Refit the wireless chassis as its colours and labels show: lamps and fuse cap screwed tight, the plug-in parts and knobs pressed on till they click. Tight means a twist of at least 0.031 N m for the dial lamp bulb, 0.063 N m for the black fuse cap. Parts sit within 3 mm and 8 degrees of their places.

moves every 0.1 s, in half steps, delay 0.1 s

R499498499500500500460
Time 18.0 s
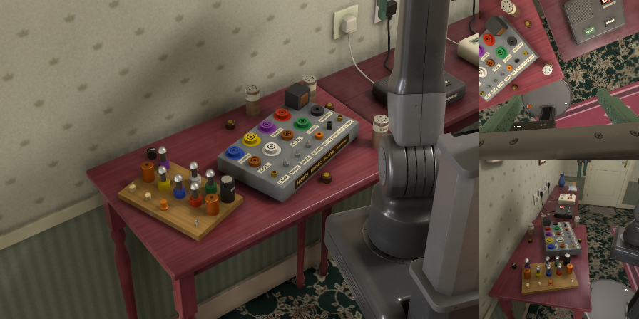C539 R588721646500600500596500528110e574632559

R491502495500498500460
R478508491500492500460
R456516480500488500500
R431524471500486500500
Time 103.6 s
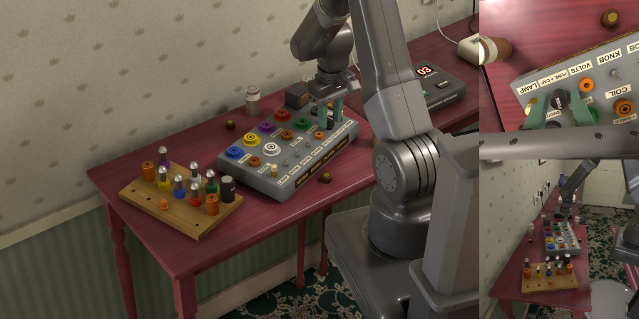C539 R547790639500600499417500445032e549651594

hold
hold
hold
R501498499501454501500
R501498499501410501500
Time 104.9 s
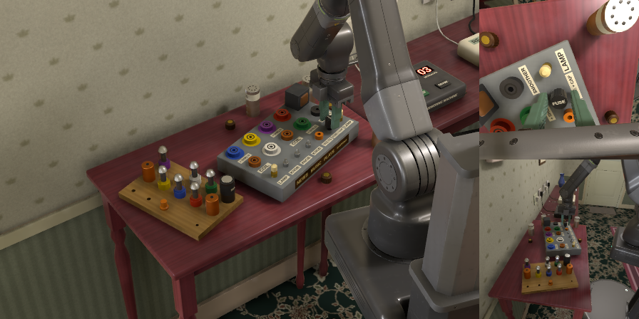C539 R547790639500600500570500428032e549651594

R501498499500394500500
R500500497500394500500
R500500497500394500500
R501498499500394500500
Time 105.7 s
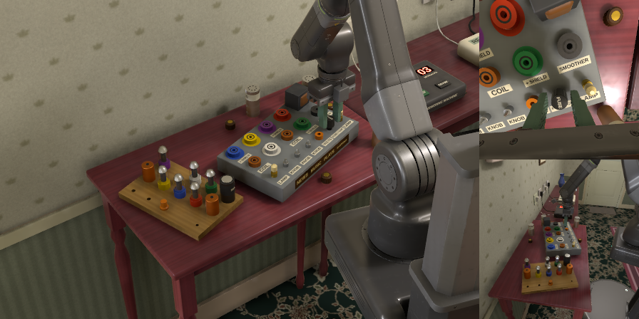C539 R547790639500600500568500573032e549651594

R500500500500438500500
hold
hold
R500498497
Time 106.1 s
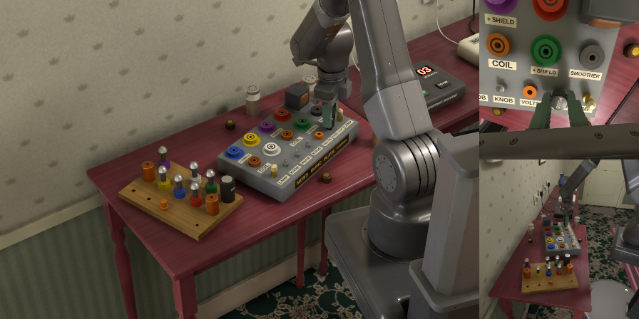C539 R547790639500600499546501589021e549651594

hold
R500498497500500500492
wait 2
R500498497500546500500
R500498497500590500500
R500498497500606500500
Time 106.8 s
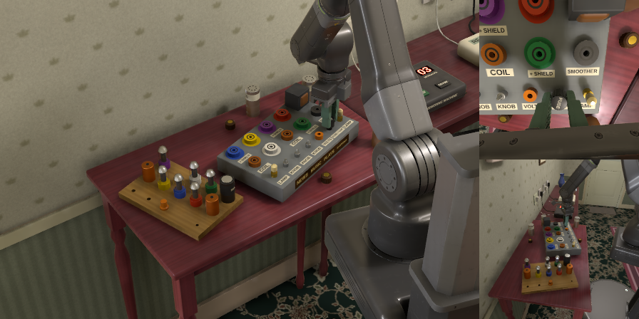C539 R547790639500600500572500569021e549651594

R500498497500608500500
R500498497500608500500
R500498497500610500500
R498498496500610500500
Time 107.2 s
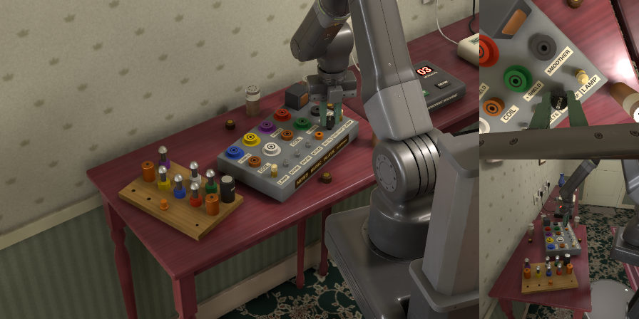C539 R547790639500600500600500494021e549651594

R498498496500608500500
R498498496500608500500
R498498496500608500500
R498498496500608500500
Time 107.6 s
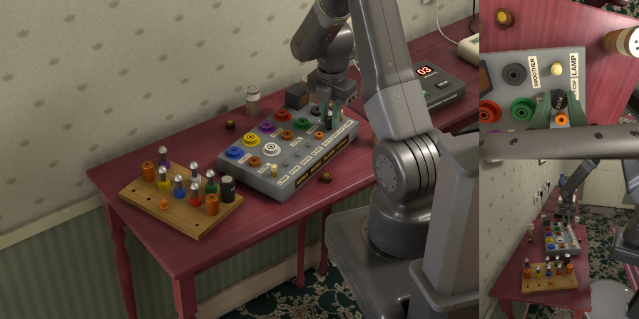C539 R547790639500600500564500423021e549651594

R498498496500610500500
R498498496500610500500
R497498497500608500500
R497498497499608501500
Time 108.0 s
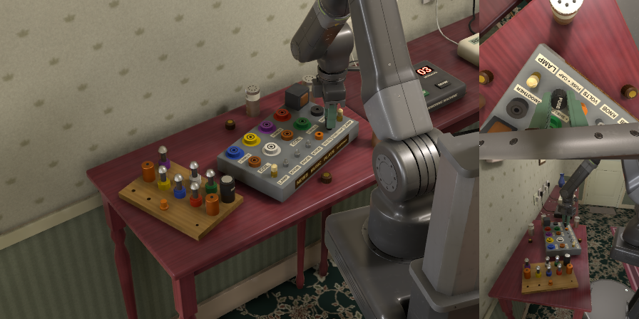C539 R548790639500600500487500401021e549651594

R497498497499606501500
R500498497500590500490
R501498496500568500490
R500498494500548500490
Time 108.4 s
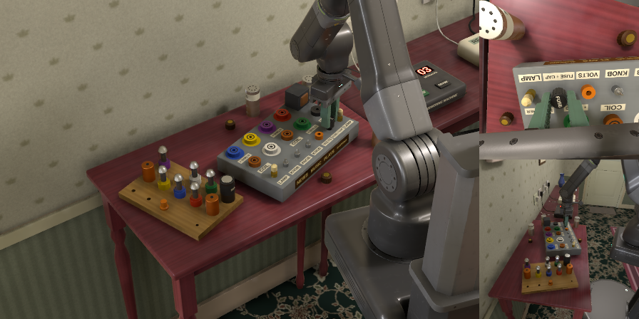C539 R547790640500600500431500428022e549651594

R500498494500534500500
hold
hold
hold
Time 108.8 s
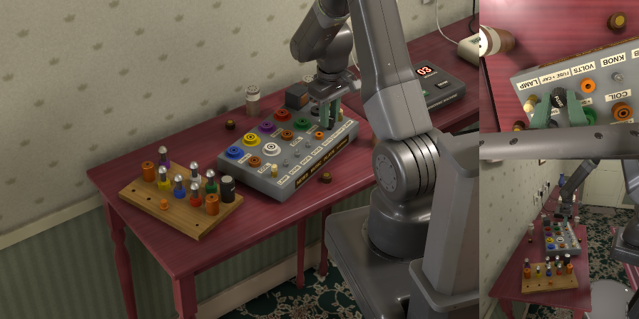C539 R547790640500600501422501437021e549651594

hold
hold
R500498497500500500500
hold
hold
hold
R501498499500500500500
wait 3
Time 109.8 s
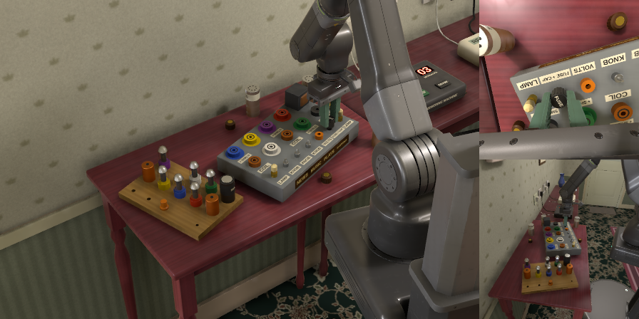C539 R547790640500600501422501437021e549651594

R500498494500506500512
R501498493499510501500
R501498493499508501500
hold
hold
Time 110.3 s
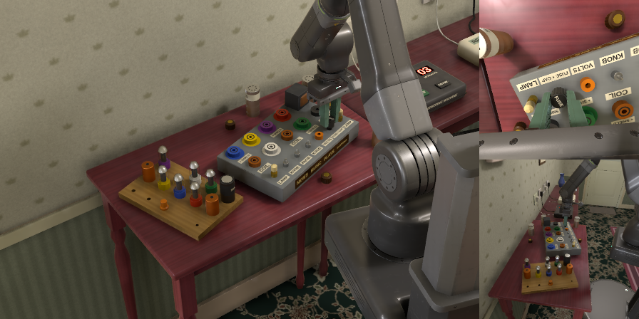C539 R547790640500600501420500440021e549651594

hold
hold
hold
R500500500500502500500
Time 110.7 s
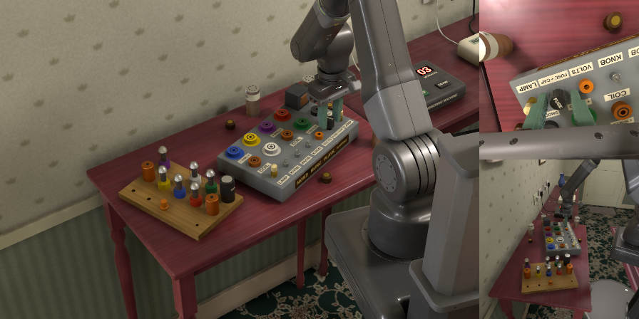C539 R547790639500600500420500441033e549651594

hold
hold
R500488497
R500478497
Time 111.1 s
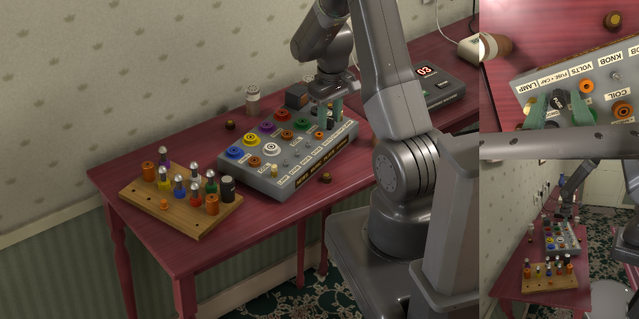C539 R547790639500600500419500441033e549650593

R501470493
R500466486500492500506
R496460466500456500500
R493460446500416500500
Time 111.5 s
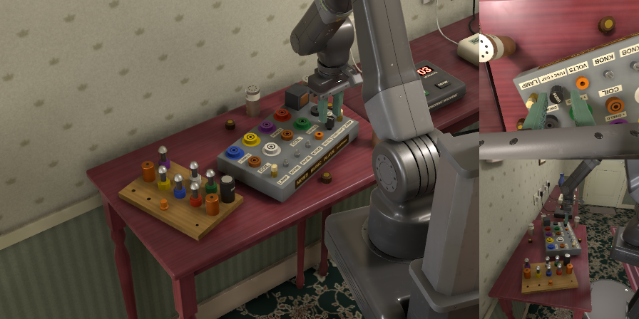C539 R547783637500600500424500436033e551645586

R491462434500398500500
R491464428500394500500
R491472428500394500500
R492482432500394500500
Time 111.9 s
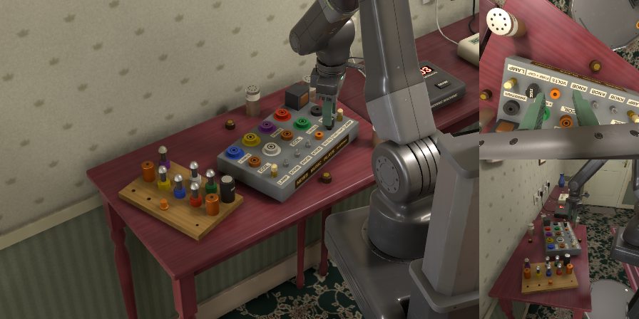C539 R545775622500600500490500400039e554638571

R494498439499394499500
R493518446499394499500
R494538456500396500500
R496554466500396500500
